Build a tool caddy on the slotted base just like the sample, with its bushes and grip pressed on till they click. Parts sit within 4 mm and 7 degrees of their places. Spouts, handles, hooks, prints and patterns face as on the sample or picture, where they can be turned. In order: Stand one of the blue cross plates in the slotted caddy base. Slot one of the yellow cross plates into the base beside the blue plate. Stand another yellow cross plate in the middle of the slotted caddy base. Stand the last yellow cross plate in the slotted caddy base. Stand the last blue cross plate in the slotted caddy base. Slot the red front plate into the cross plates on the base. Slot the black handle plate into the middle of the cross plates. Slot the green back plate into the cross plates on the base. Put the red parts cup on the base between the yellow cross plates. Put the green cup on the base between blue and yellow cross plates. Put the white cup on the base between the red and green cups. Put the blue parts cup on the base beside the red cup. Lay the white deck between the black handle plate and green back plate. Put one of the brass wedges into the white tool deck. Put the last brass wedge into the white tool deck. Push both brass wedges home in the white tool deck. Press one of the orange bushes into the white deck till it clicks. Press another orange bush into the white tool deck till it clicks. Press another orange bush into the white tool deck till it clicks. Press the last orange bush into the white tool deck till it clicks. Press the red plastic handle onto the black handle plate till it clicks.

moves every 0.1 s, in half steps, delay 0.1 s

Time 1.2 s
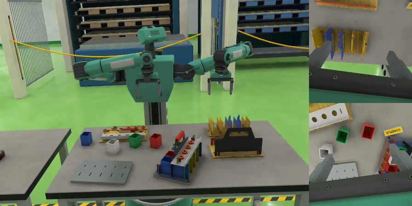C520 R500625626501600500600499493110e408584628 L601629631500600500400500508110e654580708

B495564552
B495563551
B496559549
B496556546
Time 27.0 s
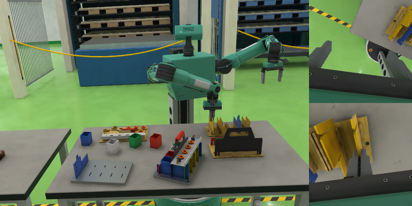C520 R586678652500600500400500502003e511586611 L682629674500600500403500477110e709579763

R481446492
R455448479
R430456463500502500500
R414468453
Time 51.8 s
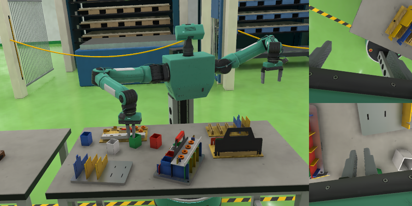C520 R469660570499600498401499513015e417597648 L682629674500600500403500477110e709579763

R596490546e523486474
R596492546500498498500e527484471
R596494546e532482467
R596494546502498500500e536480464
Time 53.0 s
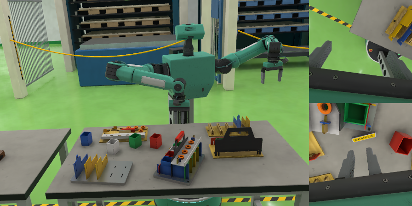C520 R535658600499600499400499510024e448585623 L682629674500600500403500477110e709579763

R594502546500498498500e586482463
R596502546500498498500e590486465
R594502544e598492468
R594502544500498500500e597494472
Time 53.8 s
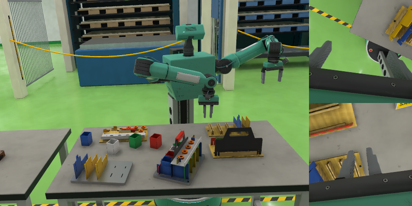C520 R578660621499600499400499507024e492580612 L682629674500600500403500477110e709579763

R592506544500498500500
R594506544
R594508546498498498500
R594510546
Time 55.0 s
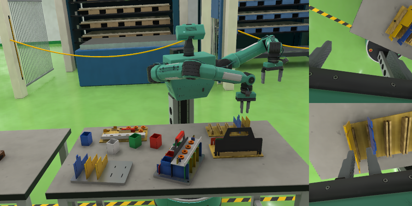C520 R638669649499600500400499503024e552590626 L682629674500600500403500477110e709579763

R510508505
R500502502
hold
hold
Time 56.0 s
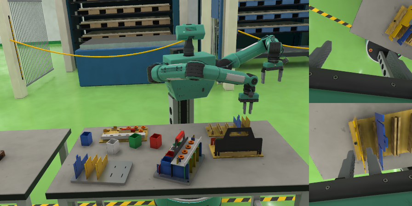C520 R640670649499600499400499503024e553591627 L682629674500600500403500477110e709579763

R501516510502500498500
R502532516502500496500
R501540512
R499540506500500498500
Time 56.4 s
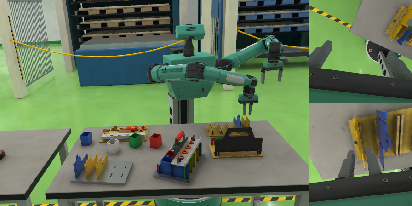C520 R641675651501600500400501503024e554595626 L682629674500600500403500477110e709579763

R500536504
R498528502
R498514502
hold
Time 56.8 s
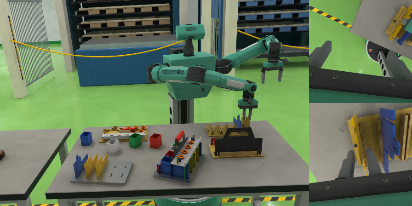C520 R641683652501600500400501503024e555598626 L682629674500600500403500477110e709579763

hold
R496498500500500500476
hold
hold
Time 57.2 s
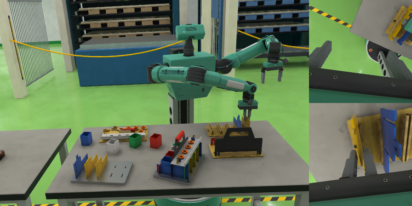C520 R641683652501600500400501503003e555598626 L682629674500600500403500477110e709579763

R498498502
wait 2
R498476502
R498450502
R498420502
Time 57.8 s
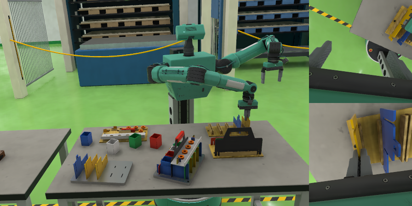C520 R641680651501600500400501502003e555595626 L682629674500600500403500477110e709579763

R496402502
R494398501
R490406501
R472420497
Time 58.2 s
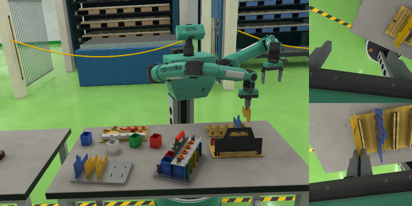C520 R640657652501600500400501503003e551584627 L682629674500600500403500477110e709579763

R449432493
R421448488500502500500
R401460483
R393470481
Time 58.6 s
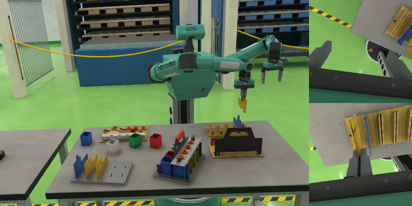C520 R628646649502600500400502504003e535576622 L682629674500600500403500477110e709579763

R394480479500502500500
R394488479
R392492476e399486483
R392496472502502502500e397492487
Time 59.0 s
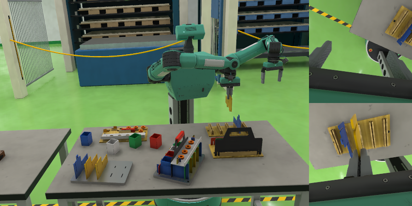C520 R604642644502600500400502505003e512572616 L682629674500600500403500477110e709579763

R392498472e395504489
R393502470
R393504468500502500500
R395504467
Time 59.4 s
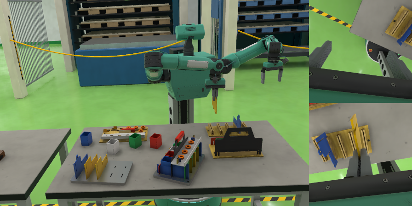C520 R581642637502600500400502506003e487574615 L682629674500600500403500477110e709579763

R395506465500502502500
R397508463500502502500
R399510463e395522525
R400510461500502500500e396524533
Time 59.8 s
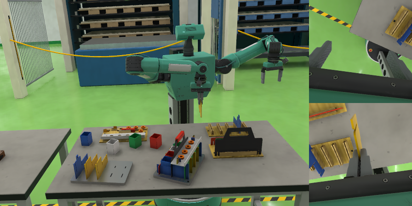C520 R558644629502600500400501507003e462579619 L682629674500600500403500477110e709580763

R400510459e399530538
R400512457e407536540
R400512455500502502500e411534545
R402514453e418534548
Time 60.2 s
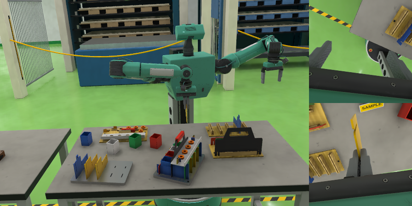C520 R536647619502600500400502508003e440586629 L682629674500600500403500477110e709580763

R405514452500502500500e424534550
R407516450e434534549
R407516450500502500500e445534546
R407518448e451530545
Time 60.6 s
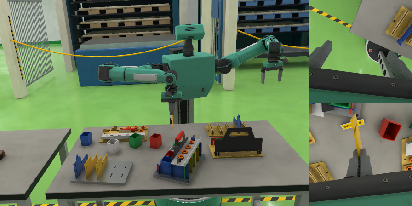C520 R515651608502600501400502510003e425594640 L682629674500600500403500477110e709580763

R409518446500502500500
R411518444
R411520444500502502500
R414520443
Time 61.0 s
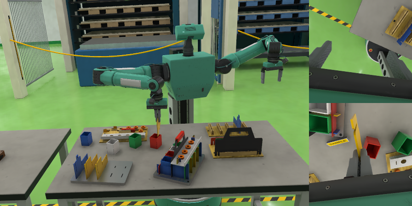C520 R495655595502600501401502511003e416600649 L682629674500600500403500477110e709580763

R414522441498502500500
R414522439e491506513
R416522437498502500500
R420522435
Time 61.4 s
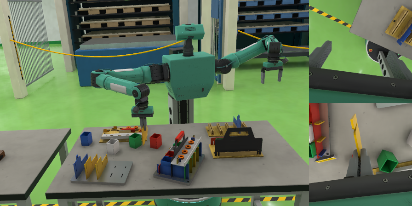C520 R475661581502600501401502512003e413603652 L682629674500600500403500477110e709580763

R420526435500502500500
R423528433
R425530434498502500500
R427532432
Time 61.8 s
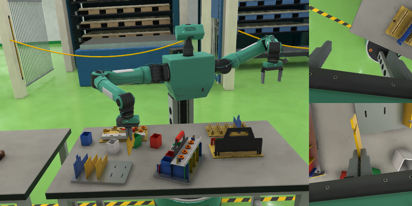C520 R457667566502600501401502513003e415605649 L682629674500600500403500477110e709580763

R431534432498502502500
R440534439e533502457
R451534451498502500500
R469530467
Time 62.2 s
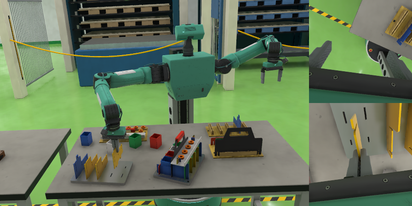C520 R440677551502600501401501515003e421606642 L682629673500600500403500477110e709580763

R486524482
R497512494
hold
hold
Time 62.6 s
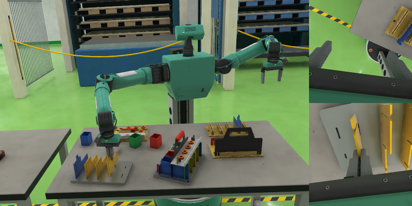C520 R438681549502600500401502515003e423608640 L682629674500600500403500477110e709580763

hold
hold
hold
R502496500
R504496500
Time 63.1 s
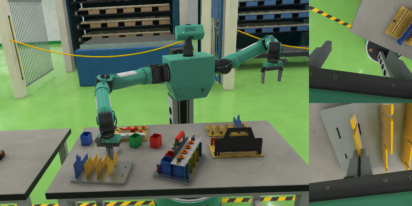C520 R439680548502600500401502515003e423608640 L682629674500600500403500477110e709580763

R504496502
hold
hold
R496504498500500502500
R493510491500500504500
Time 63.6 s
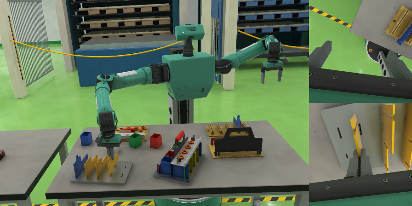C520 R439680548501600500401501515003e423608639 L682629674500600500403500477110e709580763

R495516493
R496522500
R500514502
R500502504498500500500
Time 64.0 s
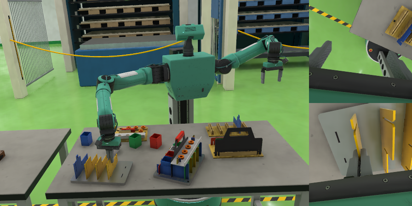C520 R438684547500600500401500515003e424609638 L682629673500600500403500477110e709580763

hold
hold
R500500500500500500512
hold
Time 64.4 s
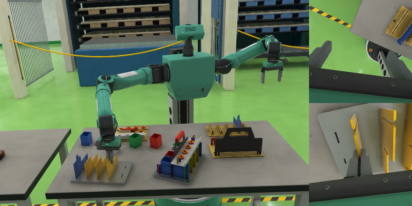C520 R438684547500600500401500515003e424609638 L682629674500600500403500477110e709580763

hold
hold
hold
hold
hold
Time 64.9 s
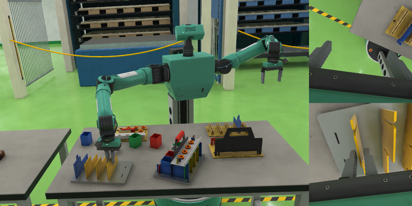C520 R438685547500600500401500515015e424609638 L682629674500600500403500477110e709580763

R502476502
R504454504
R511442509
R526440519
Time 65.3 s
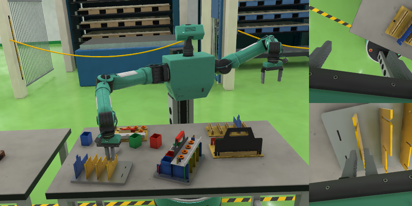C520 R439677548500600500401500515015e423607639 L682629674500600500403500477110e709580763

R549444531
R572452542500498500500
R585462549e491484513
R589470550500498500500e495482510
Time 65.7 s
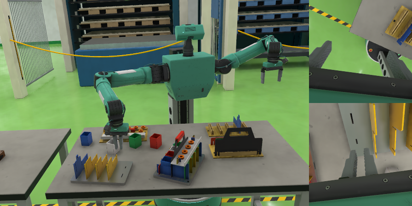C520 R454666556500600499401500514015e420603643 L682629674500600500403500477110e709579763

R591478552500498500500
R593484554
R593486552500498500500
R593490552
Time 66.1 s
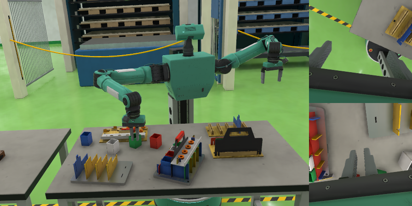C520 R474663567499600499401500513015e420601644 L682629674500600500403500477110e709580763

R593492554e516486484
R593492554502498500509e523486476
R591492552e527486473
R593496552500498498500e531488469
